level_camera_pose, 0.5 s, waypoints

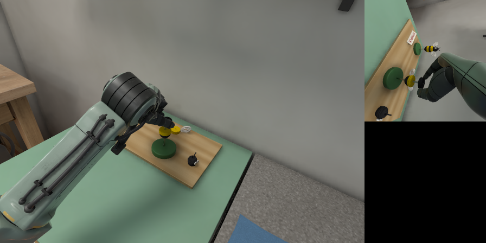R -15 353 481, 59 68 43, -59 0 81, 20, tips 20 28 148, 20 81 150, 8 53 86, -13 48 77. Base. Camera 495, 6 60 80, 99 -11 0
R496588370559568543441500581020t500500500i500500500m500500500r500500500 B500500500

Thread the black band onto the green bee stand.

R496594370559568543441500581016t500502500i500498499m500500501
